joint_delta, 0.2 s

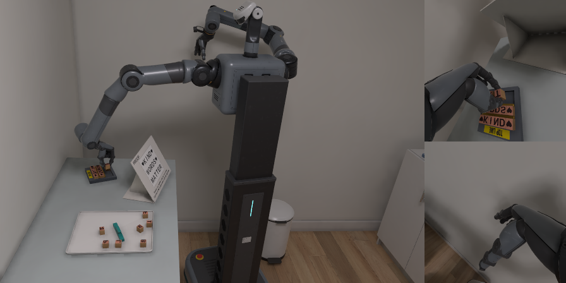R joints 103 38 -63 93 -107 95 -106, 498 86 551, 0 0 -100, 100 0 0, 96, tips 17 -13 122, 29 106 123, 6 107 125, -18 107 121. L joints 3 92 -88 64 21 59 24, 214 622 80, 0 0 -100, -61 79 0, 8, tips 16 -29 124, 25 -61 125, 6 -45 63, -13 -42 57. Torso joints 846. Base. Camera -1386 691 959, 85 -32 -42, -32 -94 8

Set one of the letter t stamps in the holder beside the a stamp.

R500501501503501501502500 L573440480403394547518492t502490498i499510497m500500500r500500500 B500500500
